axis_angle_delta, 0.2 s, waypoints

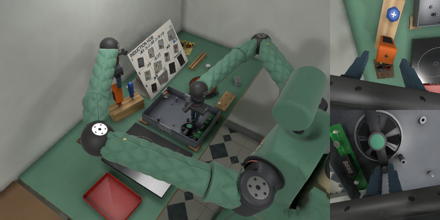R 539 -107 58, 0 0 -100, 99 10 0, 13. L 898 99 252, 0 0 -100, -98 21 0, 64. Base. Camera 1 787 1289, 42 -51 -75, -76 -64 0

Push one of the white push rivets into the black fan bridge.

right position: 0.0 0.0 -0.6; rotation: -0.43 -0.90 0.10 0.1; gripper: 0.0
left position: 0.0 0.0 0.0
base: 0.0 0.0 0.0
